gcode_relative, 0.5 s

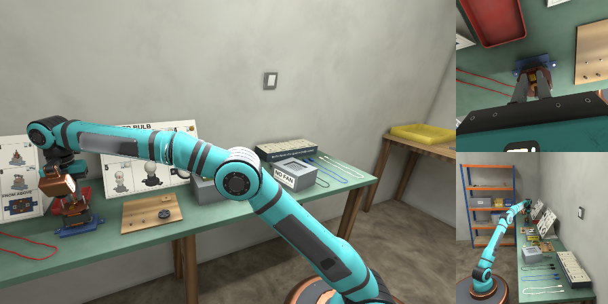R 829 599 105, 0 -2 -100, -37 -93 2, 19. Camera 63 644 521, 66 -65 -39, -69 -72 2

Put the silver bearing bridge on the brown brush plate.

G91 G1 X-0.5 Y-0.6 Z28.0
